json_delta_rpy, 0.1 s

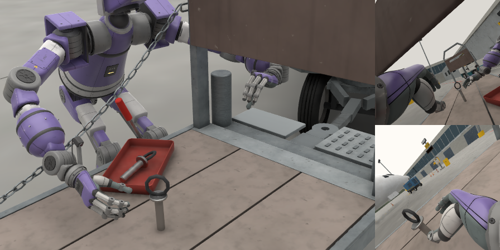R 774 -345 623, 55 76 -34, 81 -59 0, 56, tips 15 11 124, 21 82 126, 4 82 125, -13 83 122. L 695 154 729, 22 -76 -61, -35 52 -78, 34, tips 15 -22 124, 21 -71 126, 4 -72 125, -12 -72 122. Camera 1683 -774 1280, -74 52 -42, 59 81 -5

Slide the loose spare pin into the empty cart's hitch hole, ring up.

{}
